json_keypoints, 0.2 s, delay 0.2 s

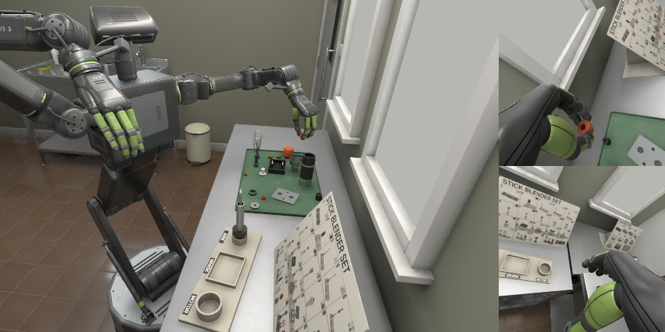R 392 -243 443, 0 0 -100, 100 0 0, 96, tips 15 -12 123, 21 106 124, 4 106 125, -13 107 122, -28 104 102. L 499 372 286, 11 -3 -99, -97 24 -11, 16, tips 15 -31 124, 24 -61 125, 6 -63 126, -10 -43 56, -22 -42 51. Base. Camera 953 -516 721, -53 68 -51, 78 63 3
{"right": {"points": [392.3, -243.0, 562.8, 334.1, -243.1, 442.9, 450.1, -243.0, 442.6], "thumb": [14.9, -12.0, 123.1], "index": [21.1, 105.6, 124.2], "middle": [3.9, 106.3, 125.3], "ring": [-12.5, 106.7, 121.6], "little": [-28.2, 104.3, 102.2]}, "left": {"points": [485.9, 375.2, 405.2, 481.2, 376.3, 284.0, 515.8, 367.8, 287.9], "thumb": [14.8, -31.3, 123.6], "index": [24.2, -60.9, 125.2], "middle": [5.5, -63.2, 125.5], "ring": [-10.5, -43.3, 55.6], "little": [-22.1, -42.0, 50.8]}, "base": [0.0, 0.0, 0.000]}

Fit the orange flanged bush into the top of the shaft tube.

{"right": {"points": [392.4, -243.3, 562.7, 334.2, -243.3, 442.8, 450.2, -243.3, 442.6]}, "left": {"points": [484.0, 277.6, 412.0, 486.1, 277.2, 291.5, 506.2, 271.4, 293.8], "thumb": [15.3, -41.1, 121.2], "index": [22.7, -54.7, 123.7], "middle": [6.0, -58.0, 124.1], "ring": [-10.7, -43.0, 55.5], "little": [-21.6, -41.7, 51.0]}}
